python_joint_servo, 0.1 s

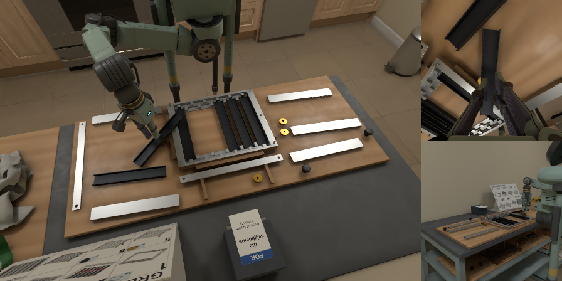R joints 96 105 -71 107 -62 101 64, 568 -246 955, 0 13 -99, -71 -70 -9, 12. Torso joints 582. Base. Camera 1026 -164 1556, -54 12 -84, 24 97 -1
arm.servo_j([1.669, 1.827, -1.231, 1.875, -1.086, 1.763, 1.111])
arm.gripper.move(0.012)
torso.move(0.582)
base.move(0.000, 0.000, 0.000)

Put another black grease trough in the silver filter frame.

arm.servo_j([1.682, 1.813, -1.256, 1.856, -1.095, 1.752, 1.132])
